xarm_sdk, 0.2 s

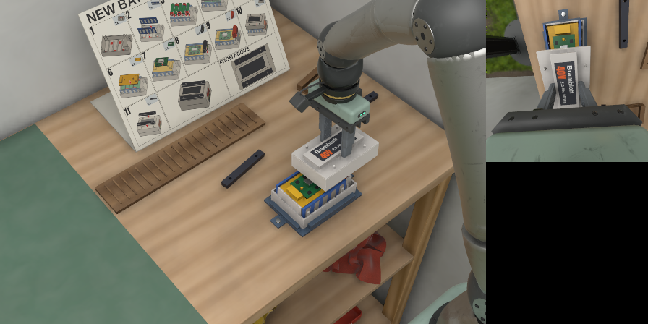R 467 -104 120, -9 0 -100, 100 1 -9, 43. Base. Camera -104 582 1065, 51 -41 -75, -63 -78 0
arm.set_servo_cartesian([467.3, -103.6, 120.0, -175.1, 0.1, 90.6])
arm.set_gripper_position(333)
base.move(0.0, 0.0, 0.0)

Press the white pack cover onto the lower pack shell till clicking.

arm.set_servo_cartesian([467.4, -81.5, 119.9, -175.0, 0.0, 90.8])
arm.set_gripper_position(272)
